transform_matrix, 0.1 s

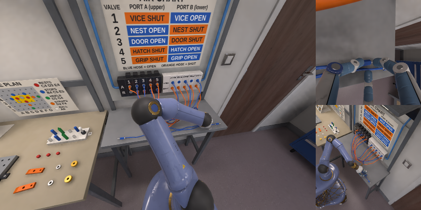R 440 -276 39, 46 -51 -72, -40 -85 35, 22, tips 0 -19 147, 16 10 146, -17 9 147. Base. Head -10 41. Camera 23 136 618, 74 -13 -66, -18 -98 0
matrix: 0.790 -0.400 0.464 0.440 -0.129 -0.849 -0.513 -0.276 0.599 0.346 -0.722 0.039; gripper: 0.022; thumb: 0.000 -0.019 0.147; index: 0.016 0.010 0.146; middle: -0.017 0.009 0.147
base: 0.000 0.000 0.000
head: -0.176 0.717

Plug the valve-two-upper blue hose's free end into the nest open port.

matrix: 0.789 -0.404 0.463 0.448 -0.131 -0.847 -0.516 -0.284 0.600 0.346 -0.721 0.032; index: 0.017 0.010 0.146
